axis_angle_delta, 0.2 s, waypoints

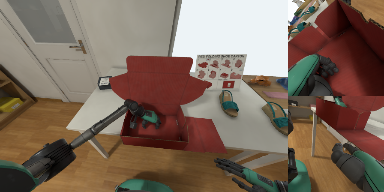R 204 -383 751, -19 44 -88, 69 69 20, 42, tips 55 91 68, 27 144 97, 4 153 102, -18 146 96, -39 124 83. L 428 11 797, 1 -1 -100, -12 99 -1, 57, tips 16 -9 124, 21 -81 126, 4 -82 125, -13 -83 121, -28 -85 109. Base. Head 7 39. Camera 113 10 1357, 72 10 -68, 12 -99 -1

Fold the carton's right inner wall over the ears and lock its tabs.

right position: 1.5 0.6 -4.0; rotation: -0.33 -0.82 -0.46 6.0; gripper: 4.2; thumb: 0.0 0.0 0.0; index: 0.0 -0.1 0.0; ring: 0.0 -0.1 0.1; little: 0.0 -0.1 0.1
left position: -0.1 0.3 -1.5; rotation: -0.22 0.92 -0.31 0.4; gripper: 5.5; thumb: -0.1 -0.3 0.0; index: 0.0 0.0 0.0; middle: 0.0 0.0 0.0; little: 0.0 0.0 0.0
base: 0.0 0.0 0.0
